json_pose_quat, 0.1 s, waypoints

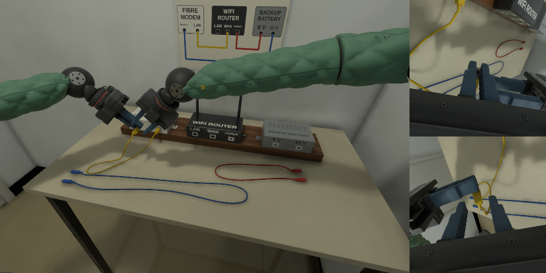R 571 401 159, -9 70 -71, 8 -70 -71, 35. L 594 432 140, 22 -68 -70, 8 -70 71, 7. Camera 142 36 500, 76 27 -59, 34 -94 0
{"right": {"position": [0.571, 0.401, 0.159], "rotation": [0.382, -0.922, -0.053, 0.024], "gripper": 0.035}, "left": {"position": [0.594, 0.432, 0.140], "rotation": [0.376, 0.919, 0.080, 0.087], "gripper": 0.007}}

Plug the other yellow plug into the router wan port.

{"right": {"position": [0.570, 0.421, 0.138], "rotation": [0.381, -0.923, -0.045, 0.030]}, "left": {"position": [0.594, 0.433, 0.140], "rotation": [0.374, 0.920, 0.080, 0.087], "gripper": 0.000}}
